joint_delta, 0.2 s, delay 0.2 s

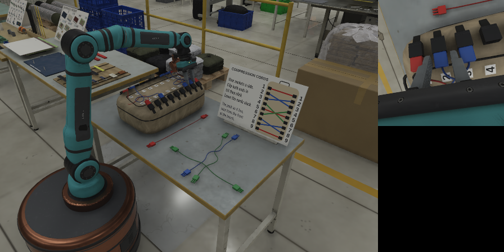R joints -17 6 98 -17 75 -91, 714 133 177, 11 -26 -96, -92 -39 0, 34. Camera 108 -1216 884, 34 76 -56, 91 -40 0

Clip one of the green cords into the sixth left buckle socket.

R516466481526544466500
